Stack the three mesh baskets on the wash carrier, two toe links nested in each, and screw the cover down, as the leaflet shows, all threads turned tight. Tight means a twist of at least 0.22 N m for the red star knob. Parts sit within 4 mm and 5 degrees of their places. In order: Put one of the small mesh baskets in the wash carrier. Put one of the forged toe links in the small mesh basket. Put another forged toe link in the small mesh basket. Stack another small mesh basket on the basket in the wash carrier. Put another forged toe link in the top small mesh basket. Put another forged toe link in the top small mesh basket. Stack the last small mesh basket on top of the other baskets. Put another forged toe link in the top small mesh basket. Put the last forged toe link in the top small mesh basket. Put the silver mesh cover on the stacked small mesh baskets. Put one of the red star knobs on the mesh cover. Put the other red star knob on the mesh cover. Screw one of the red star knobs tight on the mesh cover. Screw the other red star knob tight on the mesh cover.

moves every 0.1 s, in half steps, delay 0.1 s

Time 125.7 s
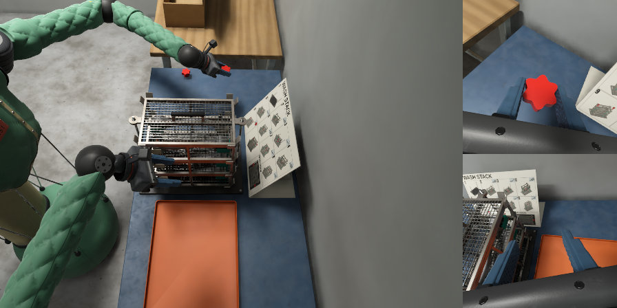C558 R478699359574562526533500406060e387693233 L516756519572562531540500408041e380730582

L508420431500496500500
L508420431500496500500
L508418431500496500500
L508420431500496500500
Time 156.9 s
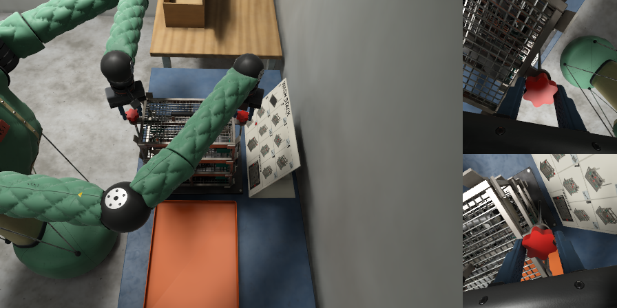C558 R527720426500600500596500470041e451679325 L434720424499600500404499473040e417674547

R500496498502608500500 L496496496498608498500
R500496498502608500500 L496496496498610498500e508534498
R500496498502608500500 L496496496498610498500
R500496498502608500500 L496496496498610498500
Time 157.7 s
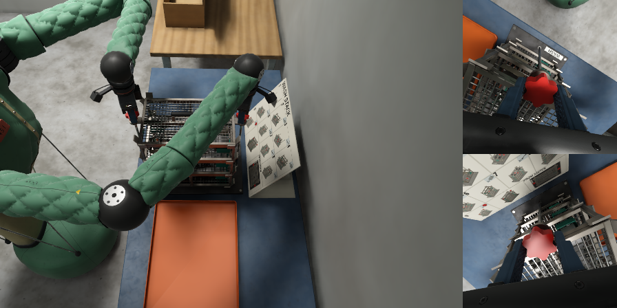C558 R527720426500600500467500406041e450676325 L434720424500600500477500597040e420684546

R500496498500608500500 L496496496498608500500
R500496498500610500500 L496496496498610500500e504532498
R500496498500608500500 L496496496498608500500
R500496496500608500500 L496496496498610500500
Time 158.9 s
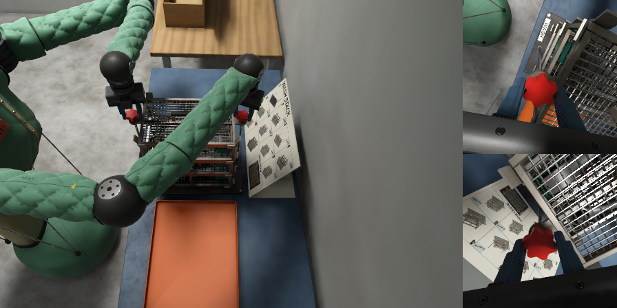C558 R527720427500600500406500535041e449671325 L434721423500600500598500520040e423695544

R498496498500454500500 L496496498500454500500
R498496498500414500500 L498496498498416500500
R498496498500394500500 L498496498498396500500e494488506
R498496498500392500500 L498498498500394502500
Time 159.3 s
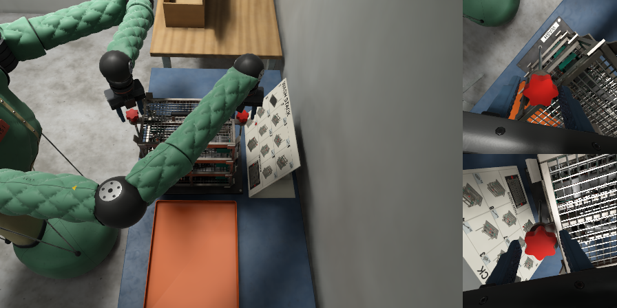C558 R527720426500600501401500483054e449673325 L434720423501600499575500567054e422692545

R498496498500390500500 L498498498500392502500e496482502
R498496498500390498500 L498496498500392500500
R498498498500392498500 L498496498500392500500
R498498498500394500500e505514516 L498498498498394500500e494488504
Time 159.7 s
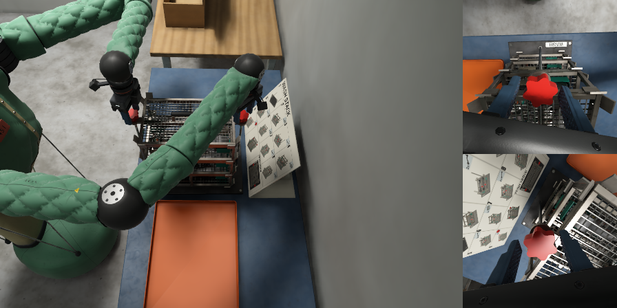C558 R527720426500600501437501422054e450675325 L434720423500600500513500599054e421688546

R498498498500392500500 L498498498498392500500
R496496498500392498500 L496496498500394502500
R496496498500392498500 L498496498500392502500e496482502
R498496498500392500500 L498496498500392500500
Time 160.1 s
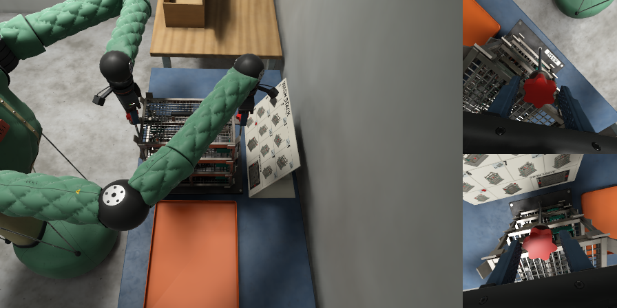C558 R527720426500600500512500401054e450676325 L434720423500600499438500578054e420684546

R498496498500390500500 L498496498500392500500
R498498498502392500500 L498498498500394500500e496484500
R498498498502392500500 L498498498500392500500
R498498498500392498500 L498496498500392500500
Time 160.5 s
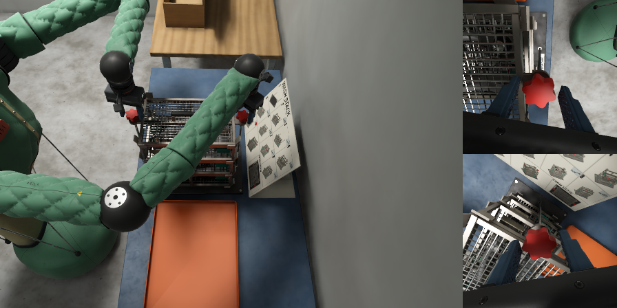C558 R527720426500600501581501442054e450678325 L434720423500600500400500508054e419678547

R498496498500392498500 L498496498498394500500e494482500
R496496498500392498500 L498498498498394500500
R496496498500392500500 L496496498500392500500
R498496498500392500500 L496496498500392500500e496478496
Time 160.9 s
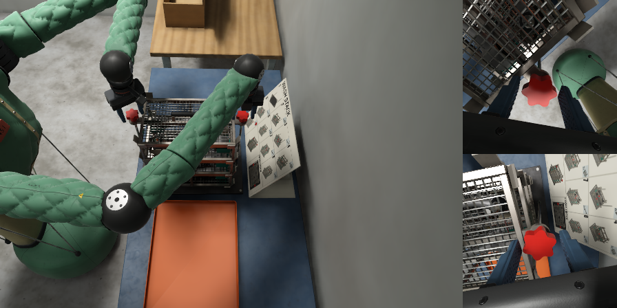C558 R527720426500600501598500518054e451680325 L434720423500600499425500434054e417672548

R498498500500390500500 L498498498500392500500
R498498498500392498500 L498498498500392500500e494478500
R498496498500394498500 L498496498500394502500
R498496498500390500500 L498496498500392502500
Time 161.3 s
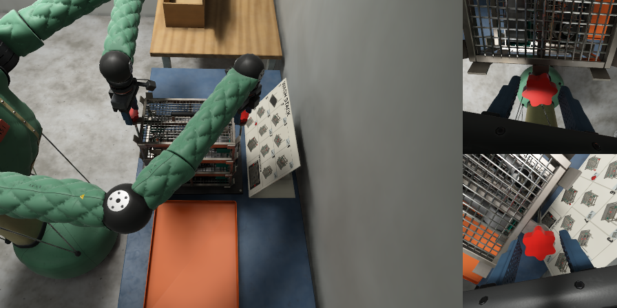C558 R527720426500600501546499589054e451682325 L434720423500600499505499400054e415664547

R498496500500390500500 L498496498500392500500e494476496
R498498498500400500500 L498498498500402500500
R496498498500438500500 L498496496500438500500
R498498498500478500500 L498498498500476500500
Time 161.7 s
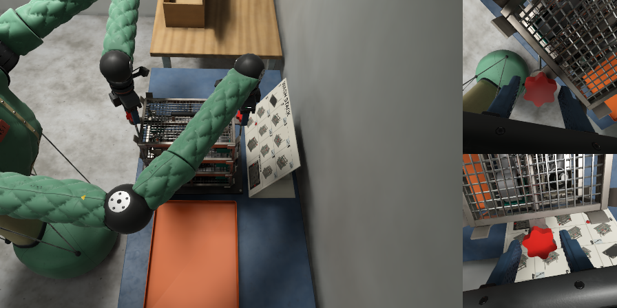C558 R527720426500600501482499598054e451683326 L434720423500600499564499423054e413659547

R498496498
hold
hold
hold
R498498498500500500460 L498496498500502500460
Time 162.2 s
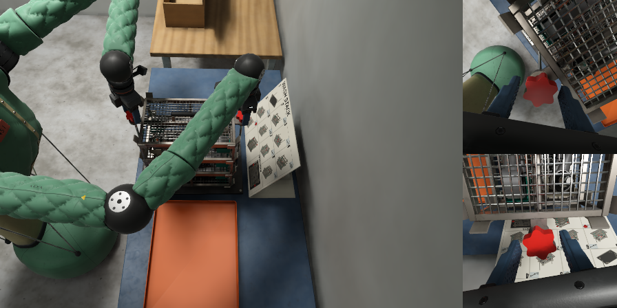C558 R527720426500600501478499598054e451683326 L434720423500600499568499427054e413658547

R498498498500508500460 L498496498500510500460
R498498498500546500460 L498498498500546500460e508518500
R498496498500584500460 L498498498500584498500
R498496498500602500490 L498498498500600498490
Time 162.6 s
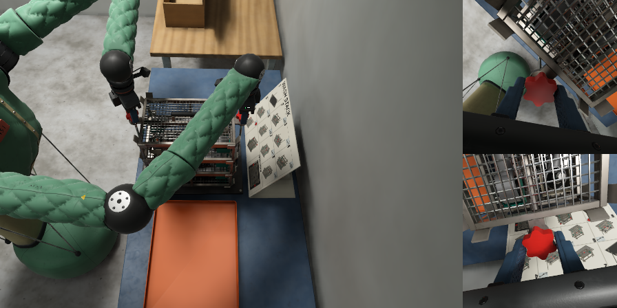C558 R527720426500600501501499600041e451683326 L434720423500600499548499412042e413659547

R498496498500608500490e503498516 L498498498500606500490
R498496498500610500490 L498498496500608500490
R498496498500608500500 L498498496500606498500e512536499
R498496498500610500500 L498498496500608498500
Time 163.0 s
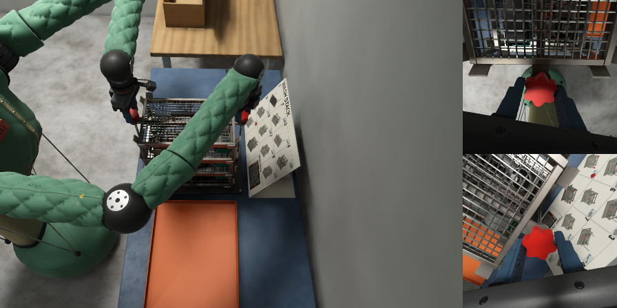C558 R527720426500600501573499568041e451681325 L434720424500600499472499404041e415666548

R498496500500608502500 L498498496500608498500
R498496500500608502500 L498498496500610498500e512538497
R498496500502610500500 L498498496500610498500
R498496500502608500500 L498498496500608498500
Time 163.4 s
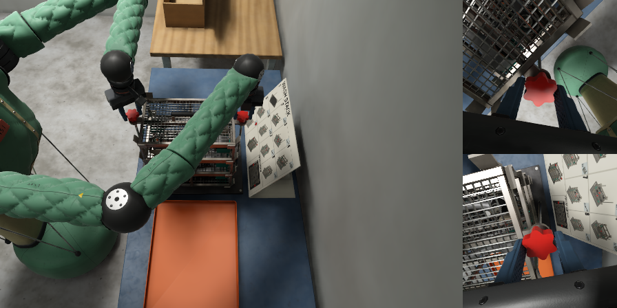C558 R527720426500600500600500494041e451680325 L434720424499600500411499454041e417672548

R500496500502608500500 L498498494500608498500e510534497
R500494500502608500500 L496498494498606498500
R500494500502608502500e503498518 L496498494498606498500
R500494500502608502500 L496496496498608498500
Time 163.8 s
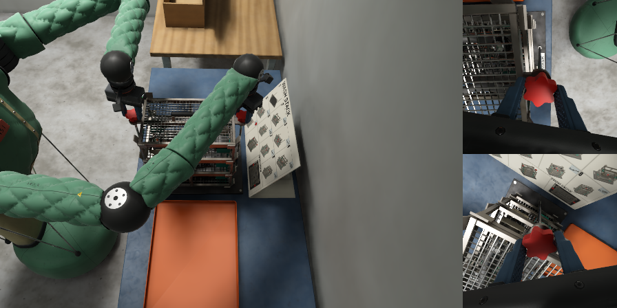C558 R527720426500600500564500423041e451679325 L434720424500600500406500533041e419678547

R500494500502606500500 L496496496498606498500e506534498
R500494498500608500500 L496496496498608498500
R500494498500608500500 L496496496498606500500
R500494498500608500500 L496496496498606500500e506532496
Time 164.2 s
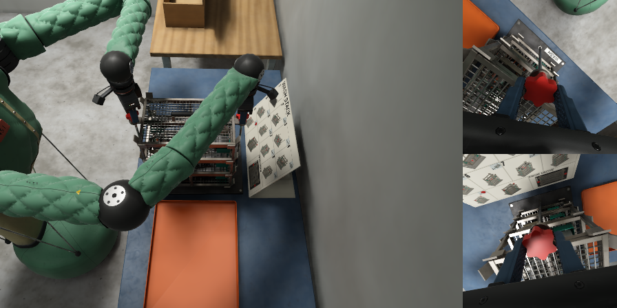C558 R527720426499600501479500402041e450676325 L434720424500600500468500595041e420685546

R500494498500608500500 L496496496498608500500
R500494498500608500500 L494496496498608500500
R500494498500610500500 L494496496500608500500e506534498
R500494496500610500500 L494496496500608500500
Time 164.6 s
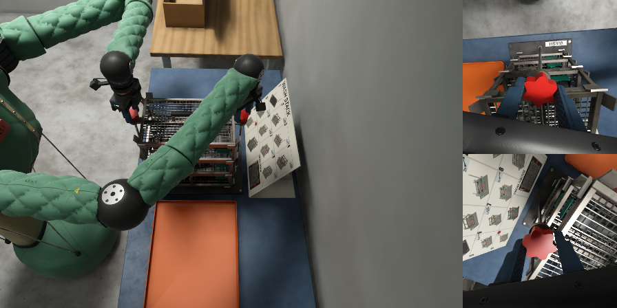C558 R527720427500600501420500440041e450675325 L434720424500600500537500593041e421689545

R500494496500608500500 L496496498500608500500e504526496
R500494496500610502500 L496496498500610500500
R500494496500602502500e501492520 L496496498500602500500
R500494496500562502500 L496496498500562500500
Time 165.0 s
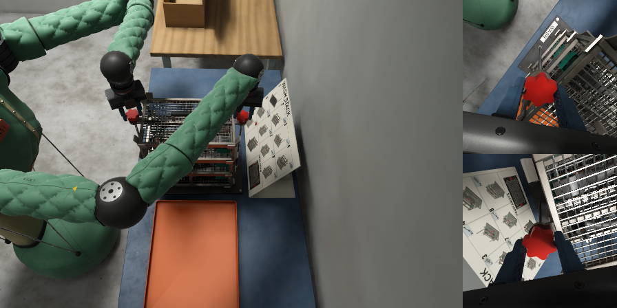C558 R527720427500600501401500517041e449672325 L434720423500600499593500537041e422694545

R498494496500522502500
L496496498500504500500
hold
hold
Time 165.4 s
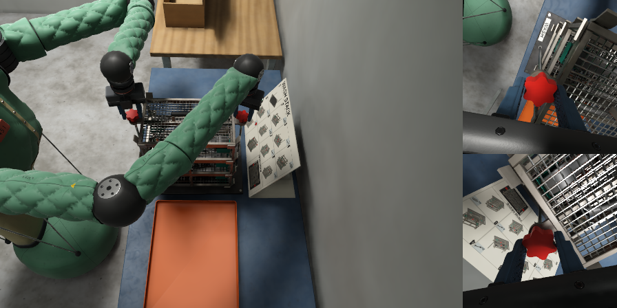C558 R527720427500600500406500535041e449670325 L434721423500600499598500520041e423695544

R498494496500498500513 L496496498500498500513
R498494496500492500500 L496496498500490500500
R498494496500454500500 L496496498500454500500
R498494496500414500500 L496496498500414500500e496490504
R498498498500394500500 L498496498500394500500
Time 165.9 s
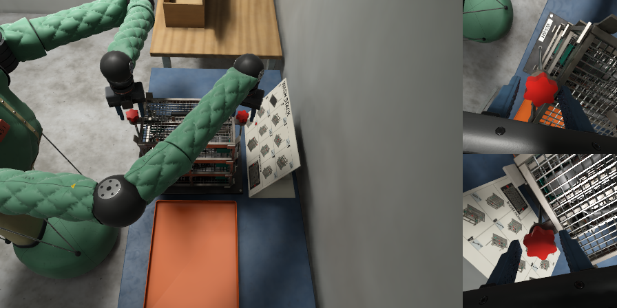C558 R527720426500600500402500522054e449670325 L434720423500600499594500533054e423695544

R498498500500390500500 L500496498500390500500
R498498500500392500500 L498498498500390500500e496484504
R498496498500394500500 L498498498498392500500
R498496498500392498500 L496496498498390500500e494484504
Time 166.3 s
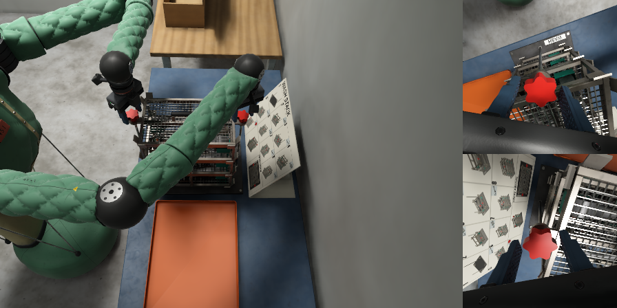C558 R527720426500600501422500438054e450674325 L434720423501600500532500595054e421689546

R498498498500390498500 L496498498500388502500
R498496498500390500500 L498496498500390502500e494480506
R498496498500390500500 L500496498500390500500
R496498498500390498500 L498496498500390500500
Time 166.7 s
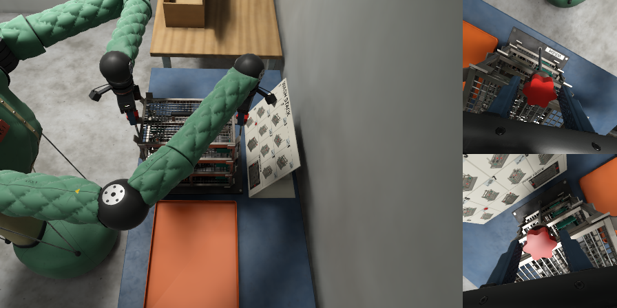C558 R527720426500600500493500400054e450676325 L434720423500600500452500588054e420683546

R498496498502394498500 L496498498498394500500
R498496498502392500500 L498498498498390500500e494484502
R496496500500394500500 L498496498500392500500
R496498500500392498500 L498496498500390500500
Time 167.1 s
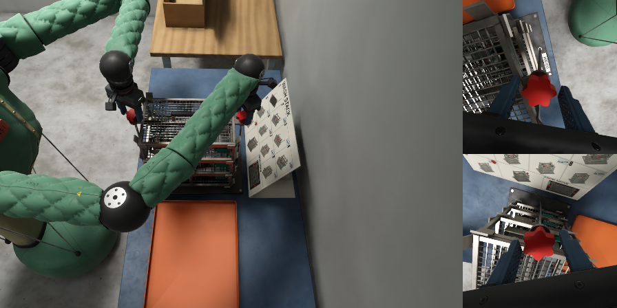C558 R527720426500600501559501419054e450678325 L434721423500600499407501536054e419679547

R498498498500390498500 L498498498500390500500e494480504
R498498496500392500500 L498496498500392500500
R498496498500392500500 L498496498500392500500
R498496498500390498500 L498496498498390502500e494482500
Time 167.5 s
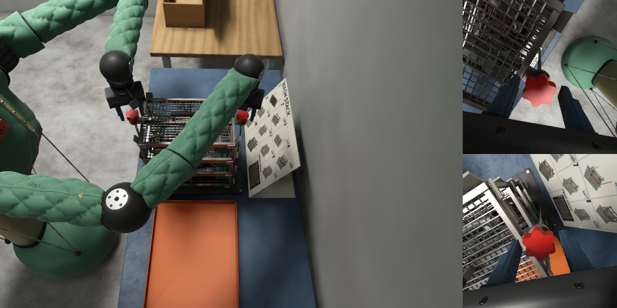C558 R527720426500600501599500486054e451680325 L434720423501600500410500456054e417673547

R498496498500394498500 L498498498498392502500
R498496498500392500500 L498496498500390500500
R498496498500392500500 L498498498500390500500e496478494
R498498498500392500500 L498496498500392500500
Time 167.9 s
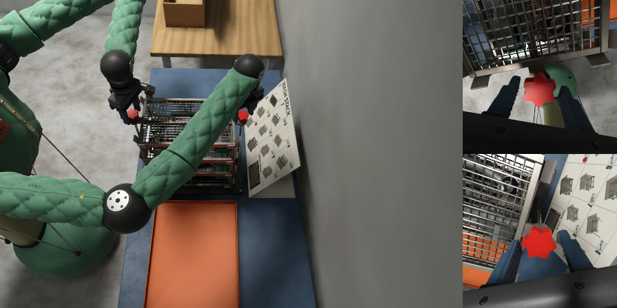C558 R527720426500600501578500563054e451681325 L434720423500600499471499404054e416667548

R498498498500392498500 L496496498500392500500
R496498500500394498500 L496496498500392502500e494476496
R496496498500400500500 L498498498500400502500
R498496498500436500500 L500496498500438500500
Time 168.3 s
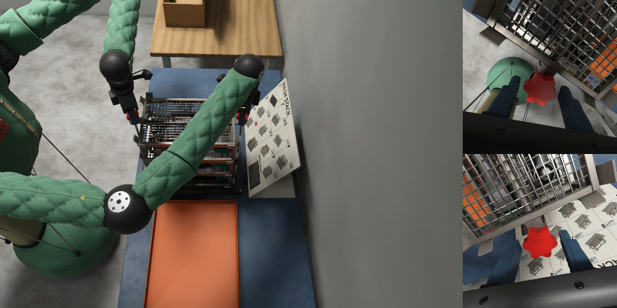C558 R527720426500600501508499600054e451682325 L434720423500600499550499413054e413660547

L498498498500478500500
hold
hold
R496496498500502500460 L498496498500502500460
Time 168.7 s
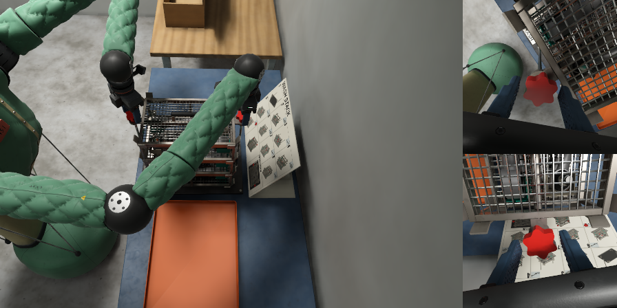C558 R527720426500600501480499598054e451683326 L434720423500600499572499431054e413658547

R496496498500508500460 L498496498500502500460
R498496498500544500460 L498496498500502500460
R498498498500580500500e503500516 L498498498500508500460
R498498498500598500490 L498498498500544498490
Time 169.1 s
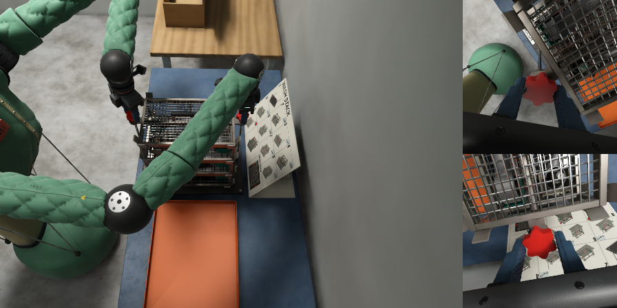C558 R527720426500600501511499599041e451682326 L434720423500600499570499428040e413658547

R498498498500604500490 L498498498500586498490
R498498498500604502490 L498498498500604498490e514538497
R498498498500604502500 L498498498500610498500
R498496498500604500500 L498498496500612498500
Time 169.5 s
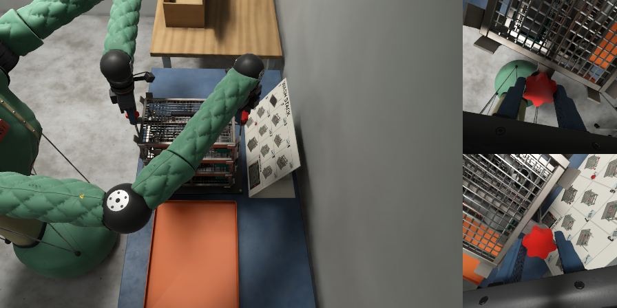C558 R527720426500600501571499570041e451681325 L434720424500600499517499401040e414663548

R498496498500604500500 L498498496500612498500e514540497
R498496498500606502500 L498498496500612498500
R498496500500604502500 L498498496500612498500
R498496500502602502500 L498498496500610498500e510536499
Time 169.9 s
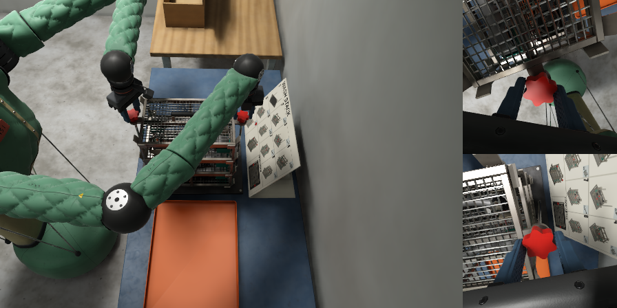C558 R527720426500600500600500500041e451680325 L434720424499600500438499422040e416669548

R500496500502604500500e503500516 L498496496498610498500
R500496498502604500500 L498496496498608498500
R500496500502602500500 L496496496498608498500
R500496498502602500500 L496496496498610498500
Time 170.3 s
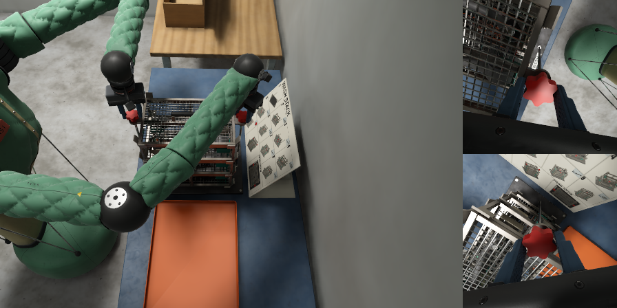C558 R527720426500600500572500430041e450678325 L434720424499600500400499492040e418675547

R500496498502604500500 L496496496498612498500e506536502
R500496498502606500500 L496496496498612498500
R500496498502606500500 L496496496498612498500
R500496498502604500500e503496516 L496496496498612498500e506534500
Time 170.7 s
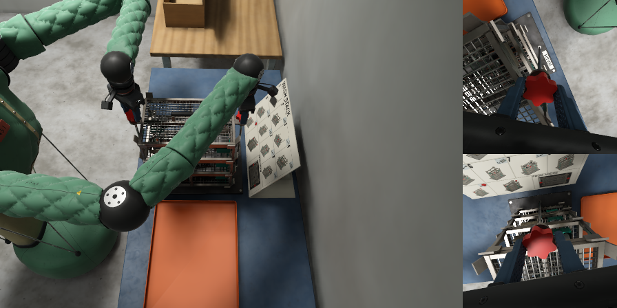C558 R527720426500600500491500400041e450677325 L434720424500600501435499576040e420683546

R500496498502602500500 L496496496498608498500
R500496498500602500500 L496496496498608500500
R500496498500606500500 L496496496498612500500e504536502
R500496498500604500500 L496496496498612500500
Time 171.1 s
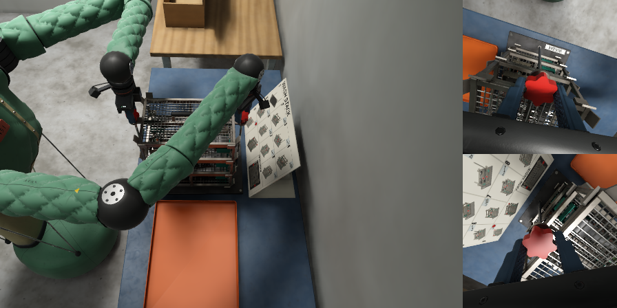C558 R527720427500600501425500434041e450674325 L434720424501600500510499599040e421688545

R500496498500598500500 L496496496498606500500
R500496496500562500500 L496496496498566500500
R500496496500524500500 L496496496498524500500
hold
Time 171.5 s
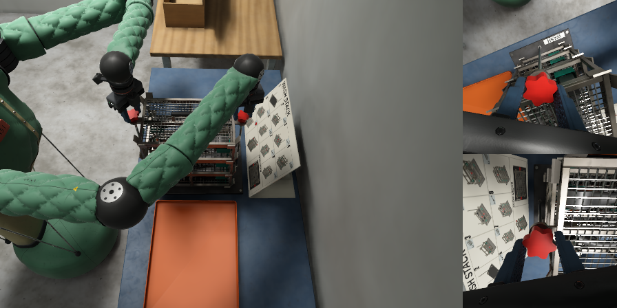C558 R527720427500600501404500474041e450673325 L434720423501600500555500583040e422691545

hold
R500496498500502500519 L496496498500504500519
hold
hold
hold
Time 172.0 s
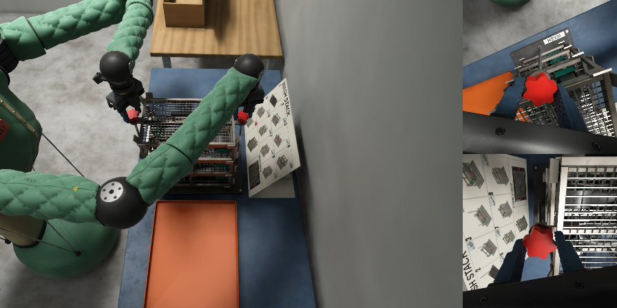C558 R527720426500600501403500475051e450673325 L434720423501600500557500582054e422691545

R498496498
hold
R496492498 L496494498e498498502
R496472498 L496474498e494468504
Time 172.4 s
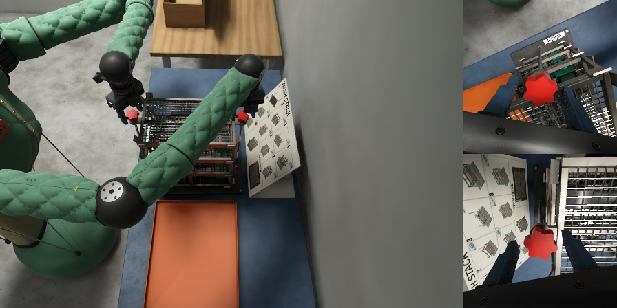C558 R527720426500600501403500475060e450673325 L434720423501600500557500582059e422691545

R498450496 L496450500e489440509
R497430484 L497432512e485448513
R496424466 L498424530e478464525
R498438436 L498438558e455464553
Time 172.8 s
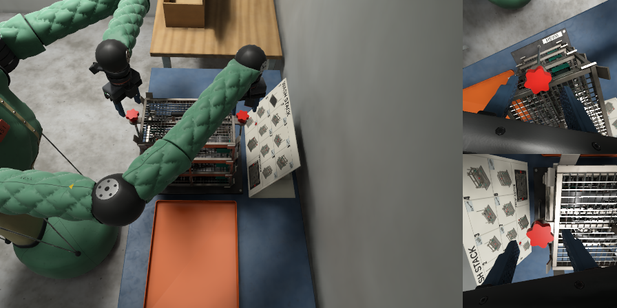C558 R527709424500600501403500475060e449669325 L434710426501600500558500582059e419680546

R501464416 L495462580e435466576
R501478412 L495476586e435490576
R501480420 L497480578e444506566
R500486434 L498488564500500502500
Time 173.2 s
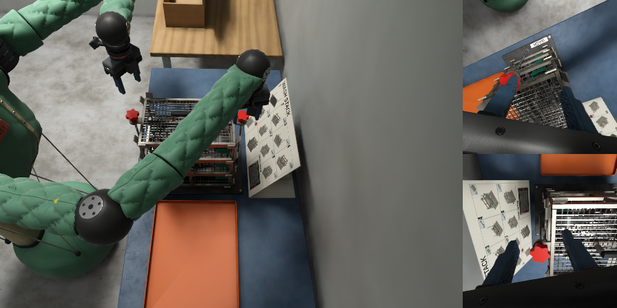C558 R527701407500600501403500475060e445665314 L433702443501600499557500582059e407673560

R499490452 L497490544
R498492474 L497494522
hold
hold
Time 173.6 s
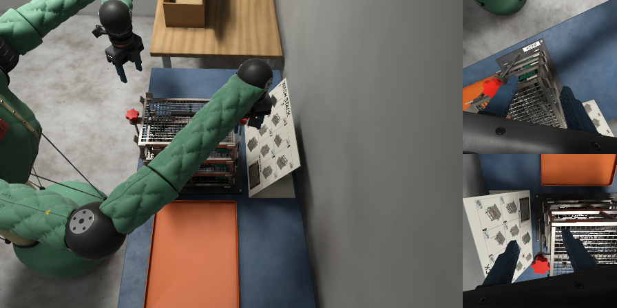C558 R528700399500600501403500475060e443665306 L433701451500600499558501582059e399674568

R498498498
hold
hold
hold
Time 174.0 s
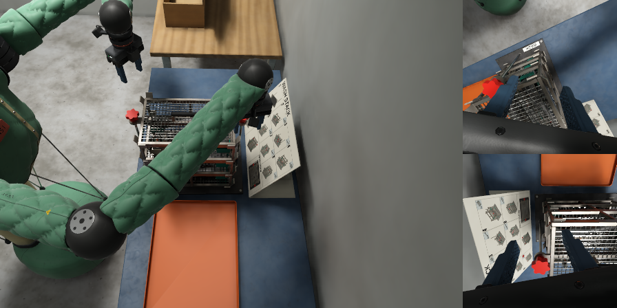C558 R528700399500600501403500475060e443665306 L433701451500600499558501582059e399674568

L498496496
hold
hold
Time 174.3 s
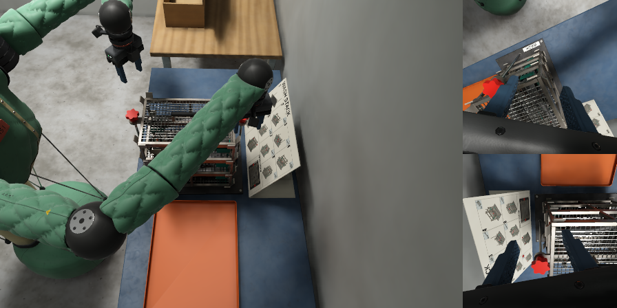C558 R528700399500600501403500475060e443665306 L433700451500600499558501582059e399674568

hold
hold
hold
hold
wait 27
done
